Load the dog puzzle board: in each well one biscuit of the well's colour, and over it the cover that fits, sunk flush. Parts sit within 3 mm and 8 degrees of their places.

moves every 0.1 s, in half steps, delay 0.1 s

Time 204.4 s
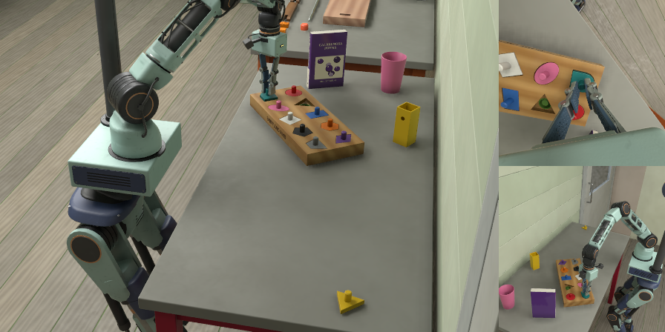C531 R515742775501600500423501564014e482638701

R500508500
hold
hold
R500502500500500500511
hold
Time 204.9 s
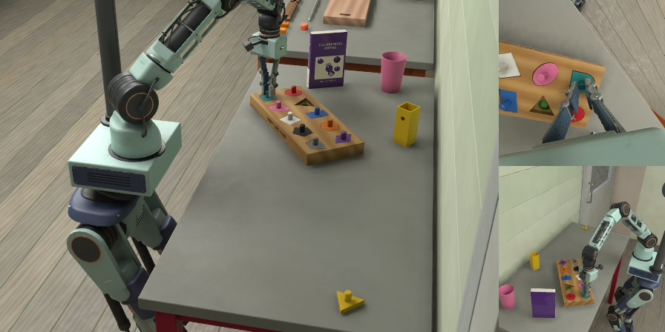C531 R515743775500600500423501564014e482638701

hold
hold
hold
hold
R500480500
R499458498
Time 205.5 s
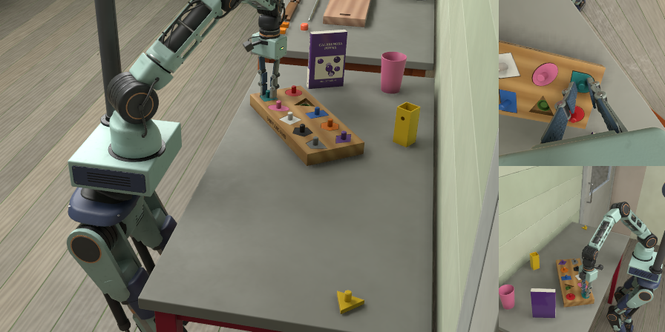C531 R515743775500600500423501564026e482638702

R500430492
R504416478500502500512
R509432442500506500500e479458448
R515462403500510500500e478452427
R519488381500512500500e471454423
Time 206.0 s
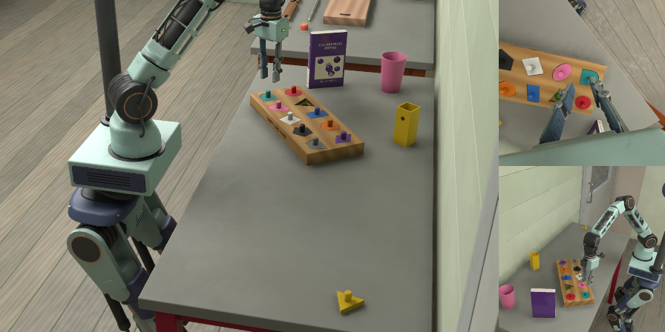C531 R516726766501600500425501566038e477630694

R518502379498514501500e466460430
R518508379498516501500e467466439
R518508379498516499500e464470444
R519508372498516499500
R519508379498516501500
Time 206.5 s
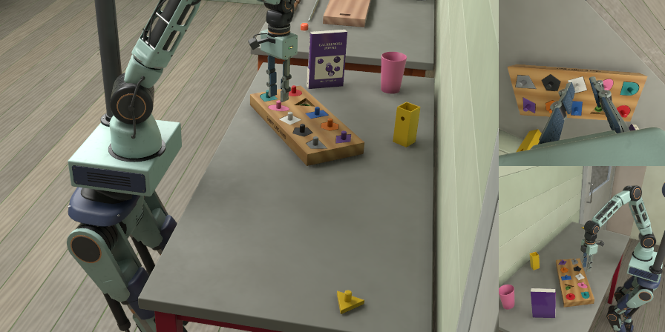C531 R521727732502600500435502576038e468619675

R519508381498518501500
R518508377499518498500
R517506375499518498500
R519506379498520499500
R520508378498520499500
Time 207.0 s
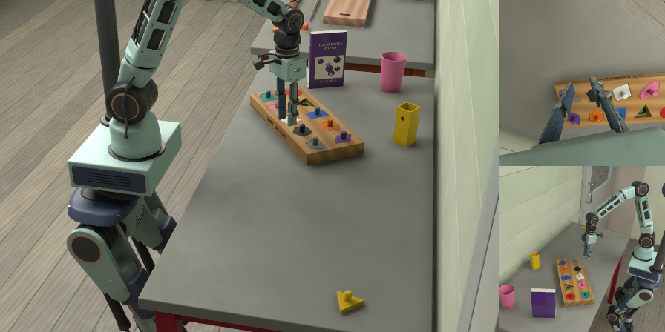C531 R526728698503600500449502586038e457614664

R518508377499520498500
R518508377499520498500
R519508374499520498500
R519508381499520498500
R518508379498520499500
